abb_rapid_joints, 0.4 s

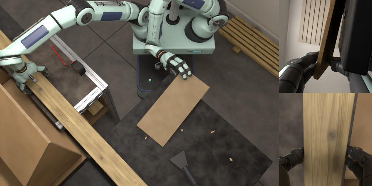R joints 35 30 -18 51 -36 103 -37, 473 -745 964, 0 0 -100, 71 -71 0, 88, tips 0 -58 177, 15 53 178, -15 53 178. L joints -85 65 -24 127 141 -111 33, 447 25 967, 77 59 23, 29 0 -96, 3, tips 0 11 175, 15 -11 178, -15 -17 179. Torso joints 367. Camera 961 -200 2164, -34 -1 -94, 0 100 -1
T_ROB_R: MoveAbsJ [35.1,29.9,-17.6,50.8,-36.1,102.6,-36.5], vmax, fine, tool0;
T_ROB_R: g_MoveTo 88.4;
T_ROB_R: Set_thumb [0.0,-57.8,176.6];
T_ROB_R: Set_index [15.2,53.2,177.8];
T_ROB_R: Set_middle [-15.2,53.1,177.9];
T_ROB_L: MoveAbsJ [-85.0,65.1,-24.5,127.2,140.5,-110.9,32.9], vmax, fine, tool0;
T_ROB_L: g_MoveTo 2.9;
T_ROB_L: Set_thumb [0.0,11.4,175.2];
T_ROB_L: Set_index [15.2,-11.0,178.0];
T_ROB_L: Set_middle [-15.2,-17.0,179.4];
Set_torso [366.9];

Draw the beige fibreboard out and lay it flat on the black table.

T_ROB_R: MoveAbsJ [35.1,29.9,-17.6,50.8,-36.2,102.7,-36.6], vmax, fine, tool0;
T_ROB_R: g_MoveTo 73.9;
T_ROB_R: Set_thumb [0.0,-26.1,171.9];
T_ROB_R: Set_index [15.2,25.6,173.8];
T_ROB_R: Set_middle [-15.2,25.5,173.8];
T_ROB_L: MoveAbsJ [-80.0,59.6,-18.2,127.4,139.0,-109.8,25.4], vmax, fine, tool0;
T_ROB_L: g_MoveTo 0.0;
T_ROB_L: Set_thumb [0.0,-10.1,165.0];
T_ROB_L: Set_index [15.2,9.4,167.5];
T_ROB_L: Set_middle [-15.2,18.1,159.4];
Set_torso [367.7];
